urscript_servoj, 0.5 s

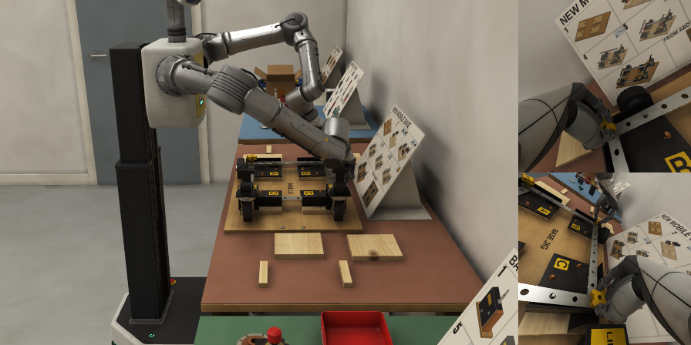R joints 68 79 -98 89 -36 36 100, 587 -345 898, 1 0 -100, 39 92 1, 15, tips 15 30 134, 29 65 137, 6 57 132, -11 47 60. L joints 102 30 -109 102 -124 63 -65, 582 9 899, 0 0 -100, -99 -11 0, 13, tips 16 -33 134, 26 -58 134, 5 -67 135, -11 -46 60. Torso joints 738. Base. Camera 398 -1955 1508, -3 94 -33, 100 3 -2
servoj([1.1827, 1.3828, -1.7145, 1.5618, -0.6342, 0.6260, 1.7393]) # right
rq_move(217) # right
set_thumb([0.015, 0.030, 0.134]) # right
set_index([0.029, 0.065, 0.137]) # right
set_middle([0.006, 0.057, 0.132]) # right
set_ring([-0.011, 0.047, 0.060]) # right
servoj([1.7721, 0.5213, -1.9111, 1.7856, -2.1575, 1.0974, -1.1293]) # left
rq_move(222) # left
set_thumb([0.016, -0.033, 0.134]) # left
set_index([0.026, -0.058, 0.134]) # left
set_middle([0.005, -0.067, 0.135]) # left
set_ring([-0.011, -0.046, 0.060]) # left
set_torso([0.738])
set_base([0.000, 0.000, 0.0000])

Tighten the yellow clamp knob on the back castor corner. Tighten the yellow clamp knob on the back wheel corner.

servoj([1.1883, 1.3838, -1.7235, 1.5754, -0.6445, 0.6178, 1.7572]) # right
rq_move(152) # right
set_thumb([0.013, 0.018, 0.134]) # right
set_index([0.026, 0.082, 0.135]) # right
set_middle([0.007, 0.079, 0.135]) # right
set_ring([-0.011, 0.044, 0.067]) # right
servoj([1.7702, 0.5351, -1.9169, 1.7889, -2.1618, 1.0852, -1.1424]) # left
rq_move(255) # left
set_thumb([0.019, -0.064, 0.122]) # left
set_index([0.023, -0.047, 0.130]) # left
set_middle([0.006, -0.051, 0.129]) # left
set_base([0.000, 0.000, -0.0005])
